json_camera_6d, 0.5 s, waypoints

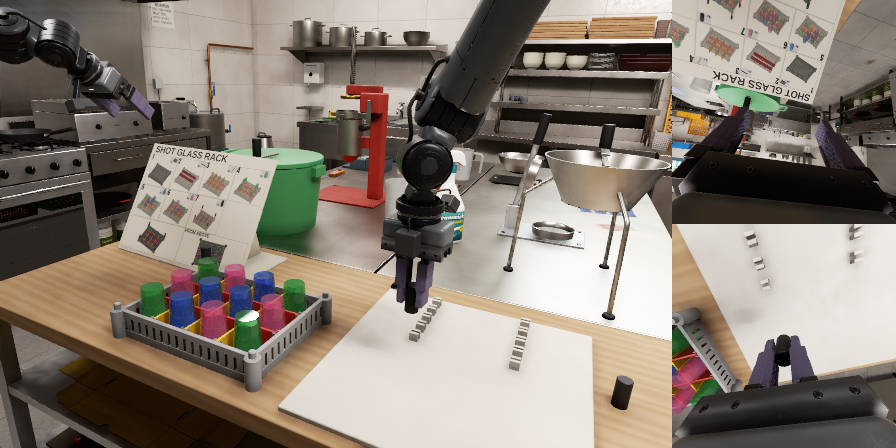R 118 110 712, -2 95 30, 84 18 -50, 21. L -477 -263 1066, 28 40 87, -92 -14 36, 94. Base. Camera 1307, 3 -95 -31
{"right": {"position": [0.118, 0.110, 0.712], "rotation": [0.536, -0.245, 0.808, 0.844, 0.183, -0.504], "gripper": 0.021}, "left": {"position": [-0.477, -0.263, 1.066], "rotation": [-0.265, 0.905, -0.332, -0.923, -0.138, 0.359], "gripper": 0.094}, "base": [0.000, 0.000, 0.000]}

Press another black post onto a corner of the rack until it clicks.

{"right": {"position": [-0.070, 0.096, 0.740], "rotation": [0.732, -0.190, 0.654, 0.681, 0.239, -0.692], "gripper": 0.000}, "left": {"position": [-0.477, -0.263, 1.066], "rotation": [-0.264, 0.905, -0.332, -0.923, -0.138, 0.359], "gripper": 0.094}, "base": [0.000, 0.000, 0.000]}
